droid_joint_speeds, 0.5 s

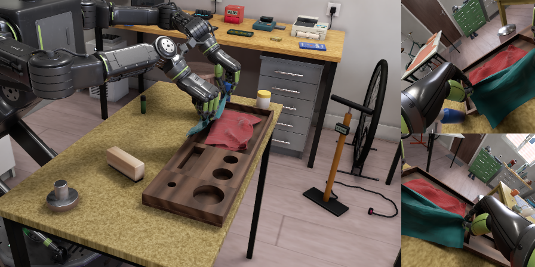R joints 89 21 -89 88 -132 71 -105, 611 -21 92, 13 8 -99, 99 0 13, 0, tips 16 37 124, 16 54 124, 6 45 63, -10 43 56, -22 42 51. L joints 85 44 -81 96 52 -66 60, 610 178 94, 13 -8 -99, -99 0 -13, 0, tips 15 -38 124, 17 -53 123, 7 -45 63, -10 -43 56, -22 -42 51. Torso joints 290. Base. Camera 907 -944 574, -28 83 -48, 94 35 5

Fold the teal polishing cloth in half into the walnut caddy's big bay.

[-0.12, -0.26, -0.04, -0.73, 0.04, -0.38, -0.32, 1.00, 0.000, 0.000, 0.000, 0.000, 0.000, 0.000, 0.000, 0.000, 0.000, 0.000, 0.000, 0.000, 0.000, 0.000, 0.000, -0.12, -0.32, 0.00, -0.69, 0.02, 0.31, -0.29, 1.00, 0.000, 0.000, 0.000, 0.000, 0.000, 0.000, 0.000, 0.000, 0.000, 0.000, 0.000, 0.000, 0.000, 0.000, 0.000, 0.000, 0.000, 0.000, 0.000]
